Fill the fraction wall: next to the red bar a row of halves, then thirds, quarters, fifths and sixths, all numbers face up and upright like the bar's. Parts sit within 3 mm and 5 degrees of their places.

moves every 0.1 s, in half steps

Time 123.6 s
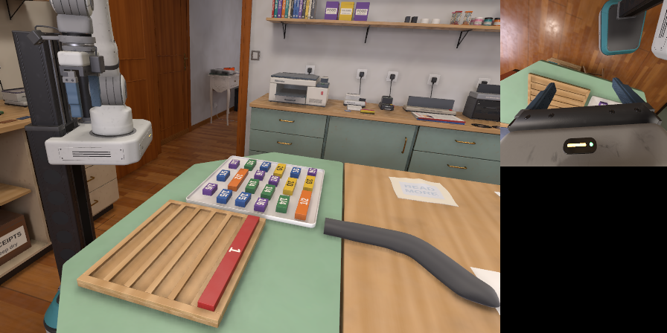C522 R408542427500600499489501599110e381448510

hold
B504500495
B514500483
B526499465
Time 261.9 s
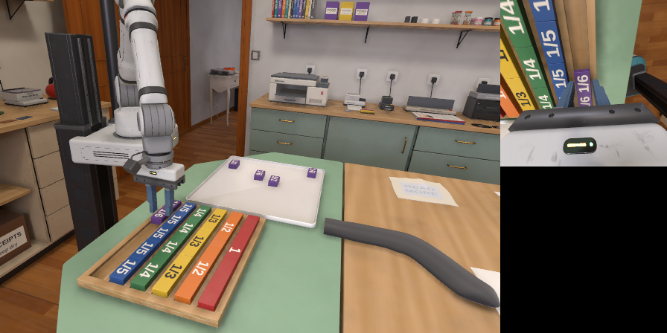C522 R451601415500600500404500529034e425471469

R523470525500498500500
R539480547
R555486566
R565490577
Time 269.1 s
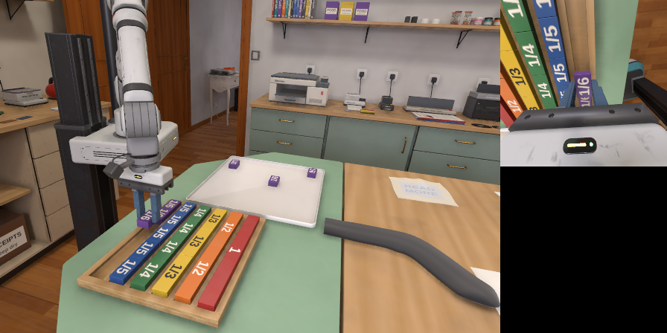C522 R447598402500600500404500529029e422475464

R503518501
R501524502
R499522503
R499516503500498500500
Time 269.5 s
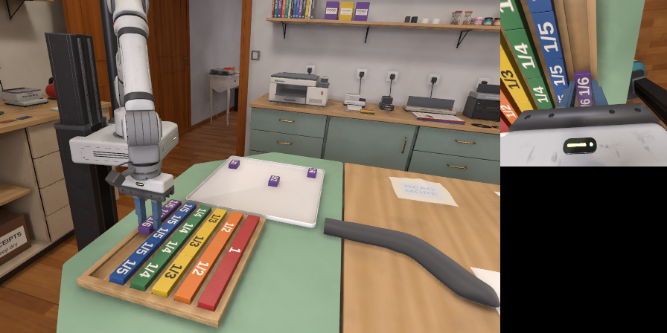C522 R447602402500600500404500529029e423477462

R502508504
R502504504
hold
hold
R501502502503500501510
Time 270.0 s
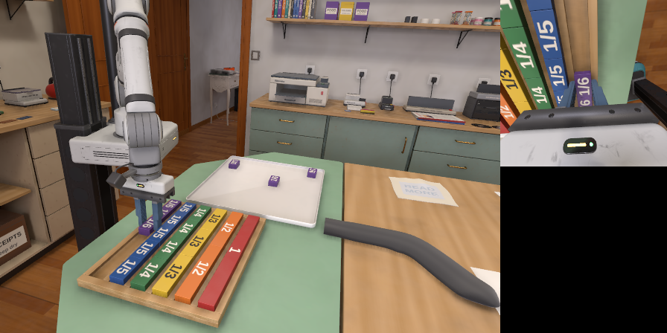C522 R448603403500600499404500528029e424477462

R501502502502500499505
R501502502500500500500
hold
hold
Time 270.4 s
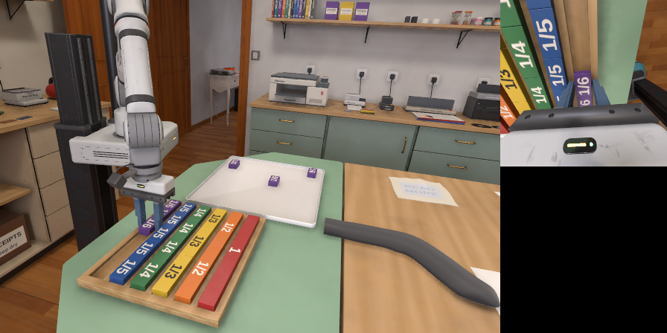C522 R448603403500600500404500528034e424477462

hold
R500488500
R500470500
R508462510
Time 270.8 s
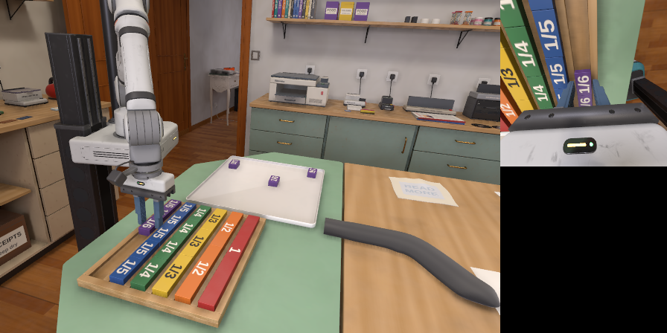C522 R448601403500600500404500528034e423476463

R523470525
R544480542
R561486559
R570490570
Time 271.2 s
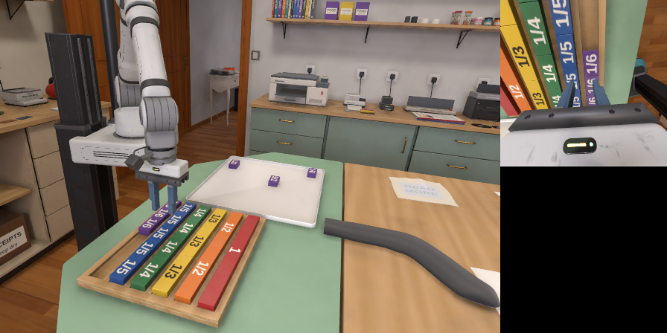C522 R454596409500600500404500528034e427471470

R574496573
R576500573
R576500573
R574498573
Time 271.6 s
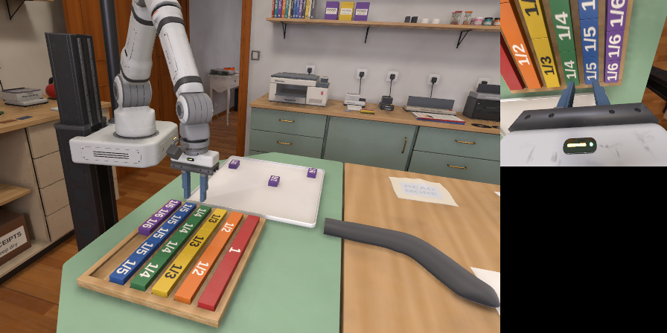C522 R472595427500600499404500528034e435469478

R572498574
R574500573
R576500573
R576500573
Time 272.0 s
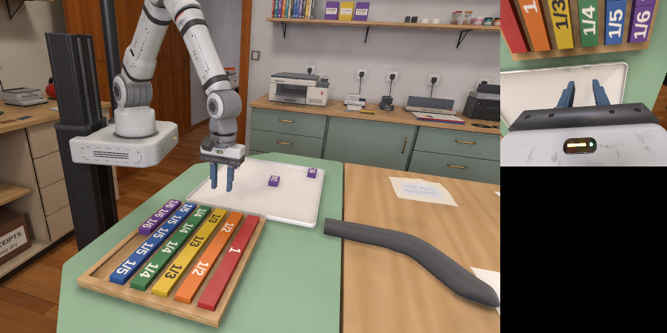C522 R488595443500600500404500528034e443468486

R573500571
R573500571
R574500573
R574500573500498500500
